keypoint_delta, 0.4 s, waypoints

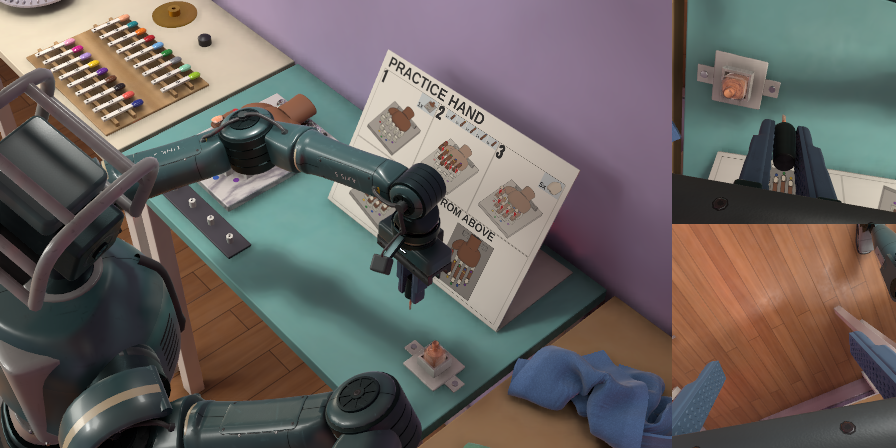R -110 1095 305, 0 100 0, -41 0 91, 110. L 81 1138 969, -2 100 1, -64 -1 77, 18. Base. Camera 2045, -2 72 70, 100 3 0

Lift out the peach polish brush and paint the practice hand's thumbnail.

R500500500500500500500500500 L534514449510500493497499508 B500500500
